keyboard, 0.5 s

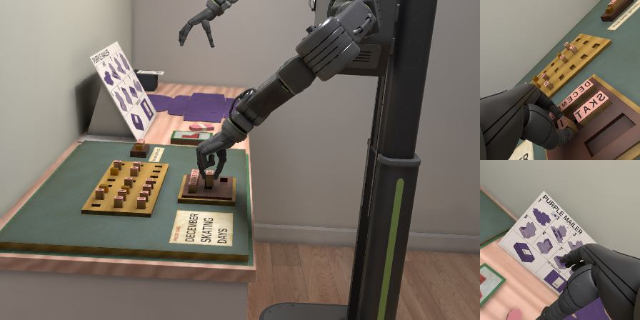R -126 243 2006, 0 100 0, -100 0 0, 81, tips 13 -10 103, 18 89 104, 3 90 105, -11 90 102, -24 88 86. L -45 477 1383, 0 100 0, 100 0 0, 6, tips 13 -25 104, 13 -51 106, 6 -38 53, -8 -35 47, -18 -35 43. Base. Camera 1343, 2 30 95, 100 -6 0

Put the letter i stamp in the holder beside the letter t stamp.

L> a3 f1 w8 x6
